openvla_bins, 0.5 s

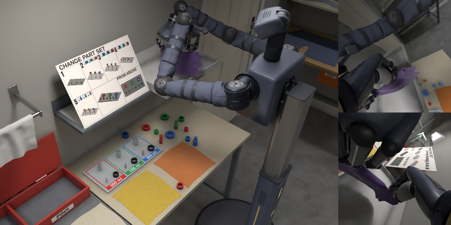R -20 -335 1865, -21 71 67, -49 52 -70, 0, tips 15 32 124, 21 44 124, 4 44 124, -12 47 121, -28 49 109. L 116 -315 1804, -9 77 63, -50 51 -70, 0, tips 15 -49 122, 23 -55 126, 4 -43 123, -12 -47 122, -28 -49 109. Base. Camera 1431, 4 -79 -62

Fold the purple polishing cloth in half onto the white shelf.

128 128 128 128 128 128 0 128 128 128 128 128 128 128 128 128 128 128 128 128 128 128 128 128 128 128 128 128 0 128 128 128 128 128 128 128 128 128 128 128 128 128 128 128 128 128 128
